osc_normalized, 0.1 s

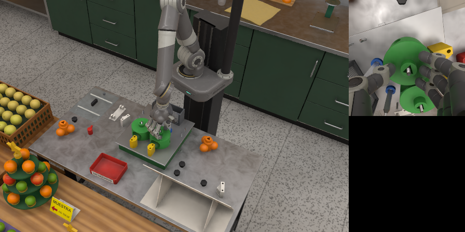R 412 129 170, 4 0 -100, 100 -7 4, 45, tips 0 -34 176, 30 30 177, 0 35 178, -30 29 177. Base. Camera 1304 1009 1572, -52 -46 -72, -69 72 4

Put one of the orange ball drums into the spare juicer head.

[0.016, -0.025, 0.086, 0.000, 0.000, 0.000, 0.37, 0.000, 0.000, 0.000, 0.000, 0.000, 0.000, 0.000, 0.000, 0.000, 0.000, 0.000, 0.000, 0.000, 0.000, 0.000]
